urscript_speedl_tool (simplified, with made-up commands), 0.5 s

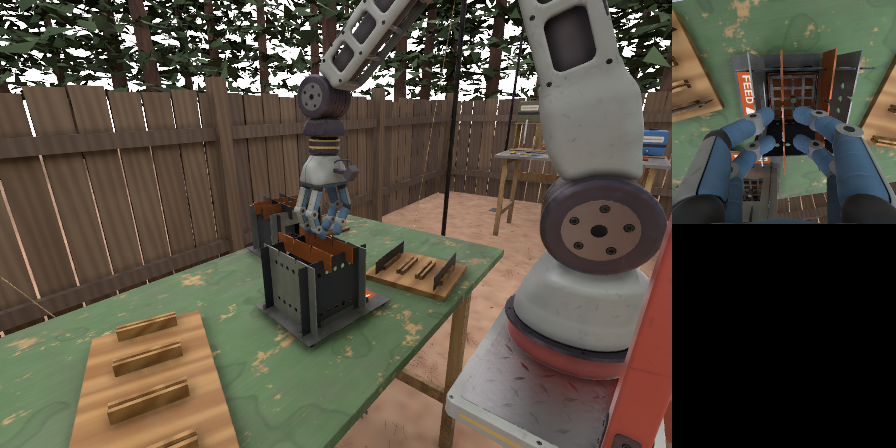R -29 228 654, -3 100 -3, -74 -4 -67, 21, tips 19 -18 147, 18 18 147, -18 19 147, -18 -19 146. Camera 414, -1 32 95, 100 2 0

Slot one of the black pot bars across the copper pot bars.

speedl(in_tool([-0.007, -0.079, -0.126, 0.01, -0.01, 0.44]), a=5)
rq_move(214)
set_thumb([0.000, 0.000, 0.000])
set_index([0.000, 0.000, 0.000])
set_middle([0.000, 0.000, 0.000])
set_ring([0.000, 0.002, 0.001])
